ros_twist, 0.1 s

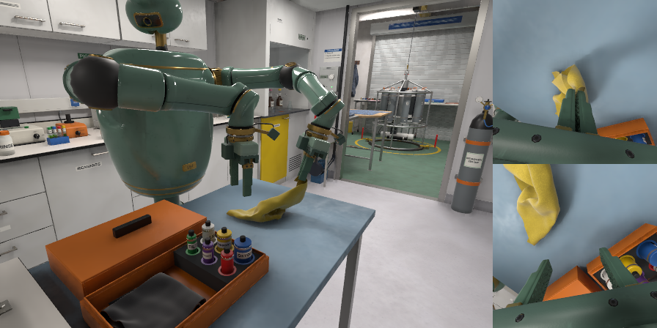R 443 -86 136, 0 -1 -100, 88 -47 0, 70. L 518 113 124, -21 -20 -96, 70 -71 0, 3. Base. Camera 853 -594 391, -58 76 -29, 79 61 0

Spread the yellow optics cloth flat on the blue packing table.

right_twist: {linear: {x: -0.031, y: 0.223, z: -0.024}, angular: {x: -0.06, y: 0.04, z: -0.38}}
right_gripper: {position: 0.070}
left_twist: {linear: {x: 0.100, y: 0.135, z: -0.079}, angular: {x: -0.17, y: 0.18, z: 0.01}}
left_gripper: {position: 0.000}
cmd_vel: {linear: {x: 0.000, y: 0.000}, angular: {z: 0.00}}
